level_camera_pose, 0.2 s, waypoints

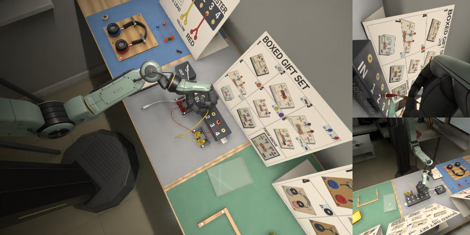R 129 640 218, 44 58 -68, 90 -28 35, 0, tips 22 43 129, 25 63 131, 9 53 80, -14 50 70. Camera 1532, 0 96 29, 100 0 0
R532660305544558432590472535000t500500500i500500500m500500500r500500500

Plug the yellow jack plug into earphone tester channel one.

R534662309546551427588483543000t500504499i500497498r500499501
